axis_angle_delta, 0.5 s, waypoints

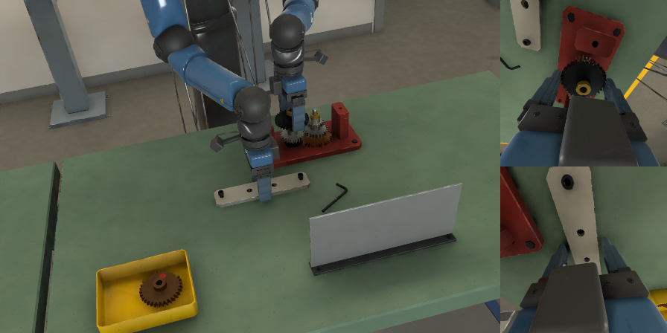R 463 -174 17, 0 0 -100, 95 -30 0, 66. L 369 -22 99, 0 0 -100, -97 23 0, 84. Base. Camera 1275 -585 807, -70 34 -63, 50 86 -10

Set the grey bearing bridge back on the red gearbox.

right position: 0.1 0.0 -0.2; rotation: 0.18 -0.98 -0.04 0.1; gripper: 4.1
left position: 0.0 0.0 -2.5; rotation: -0.37 -0.92 0.07 0.2; gripper: 7.3
base: 0.0 0.0 0.0
